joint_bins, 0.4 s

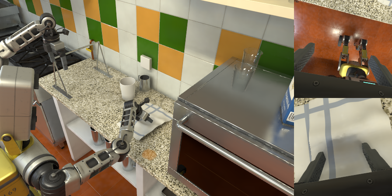R joints 79 6 -72 48 -133 68 43, 700 -68 929, 59 0 -81, 0 -100 0, 75. L joints 165 20 -143 62 -27 115 -158, 376 222 1329, 0 0 -100, 0 -100 0, 110. Torso joints 375. Camera -59 -770 1872, 59 54 -61, 68 -74 1

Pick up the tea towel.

125 128 127 127 126 124 129 174 128 128 128 128 128 128 128 255 128
